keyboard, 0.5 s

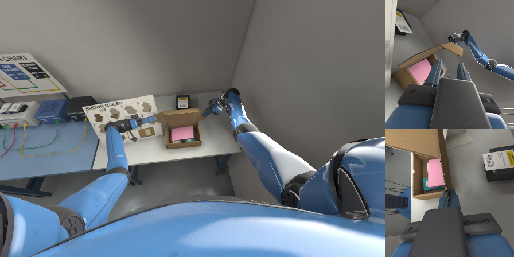R 74 732 566, -70 71 -8, -11 1 99, 6. L -226 653 474, 93 7 35, 28 -75 -60, 40. Base. Camera 901, 0 85 53, 100 0 0

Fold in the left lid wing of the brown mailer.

R> x6 L> a12 r3 w3 i11 e10 j15
